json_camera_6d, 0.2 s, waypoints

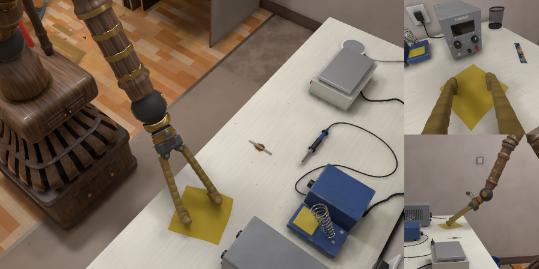R -4 207 1017, 44 89 12, -83 45 -33, 80. Camera 1778, 1 -59 -81
{"arm": {"position": [-0.004, 0.207, 1.017], "rotation": [0.350, -0.044, -0.936, -0.829, 0.451, -0.332], "gripper": 0.080}}

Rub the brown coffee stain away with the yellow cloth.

{"arm": {"position": [-0.002, 0.214, 1.023], "rotation": [0.348, -0.047, -0.936, -0.829, 0.451, -0.331], "gripper": 0.080}}
